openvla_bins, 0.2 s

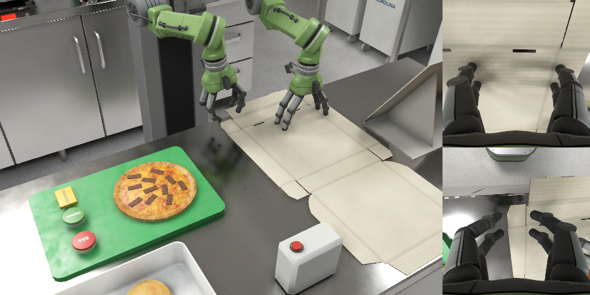R 11 -105 1269, 15 72 68, 86 -44 27, 47, tips 18 -32 147, 18 31 147, -18 31 147, -18 -31 147. L 239 -93 1322, 1 78 62, 87 -32 38, 126, tips 18 75 147, 18 -75 146, -18 -75 146, -18 75 146. Base. Camera 780, 0 -77 -63

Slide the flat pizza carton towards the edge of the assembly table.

111 118 147 130 129 127 95 128 128 128 128 128 128 128 128 128 128 128 128 112 114 147 128 128 128 239 128 128 128 128 128 128 128 128 128 128 128 128 128 128 128
